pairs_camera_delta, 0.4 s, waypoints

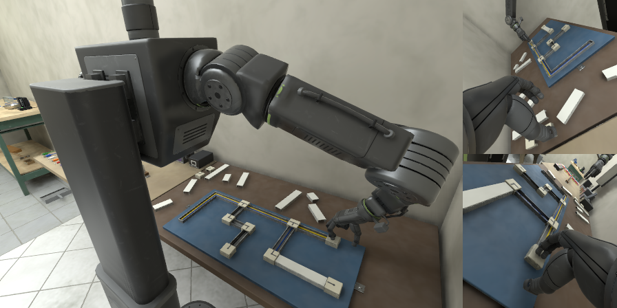R 338 258 714, 9 92 39, -80 -17 58, 45, tips 13 9 104, 20 67 104, 5 67 104, -8 34 56, -18 33 49. L -225 3 1083, 6 91 41, -85 -17 50, 50, tips 13 -8 105, 20 -71 105, 5 -70 105, -9 -34 56, -18 -33 50. Base. Camera 580, -5 -91 -42

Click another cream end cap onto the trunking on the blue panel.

R: position x=+1 y=-9 z=-6 rotation rx=-0.7 ry=+0.9 rz=-0.4 grip=+8 thumb thumb_x=+0 thumb_y=-1 thumb_z=+0 index index_x=+0 index_y=+8 index_z=+2 middle middle_x=+1 middle_y=+7 middle_z=+3 ring ring_x=+0 ring_y=+0 ring_z=+0 little little_x=+0 little_y=+0 little_z=+1 | L: position x=+10 y=+6 z=+9 rotation rx=-0.5 ry=-7.3 rz=-3.4 grip=+6 thumb thumb_x=+0 thumb_y=+3 thumb_z=+0 index index_x=+0 index_y=-3 index_z=+0 middle middle_x=+0 middle_y=-4 middle_z=+0 ring ring_x=+0 ring_y=+0 ring_z=+0 little little_x=+1 little_y=+0 little_z=-1
